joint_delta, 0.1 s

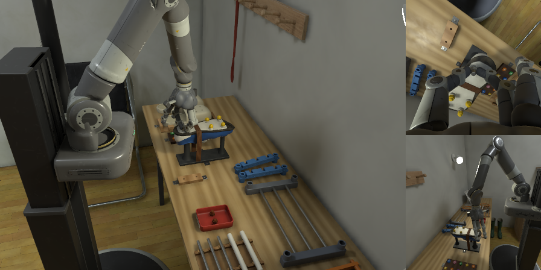R joints -11 31 42 126 -46 41 -61, 343 315 190, 0 1 -100, -64 77 1, 10, tips 0 -17 175, 30 98 176, 0 16 177, -30 101 173. Torso joints 825. Base. Camera 305 -910 937, 8 84 -54, 100 -8 2

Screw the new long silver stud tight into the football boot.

R496501500497495508492491t500499500i500500500m500500501r500502500 B500500500
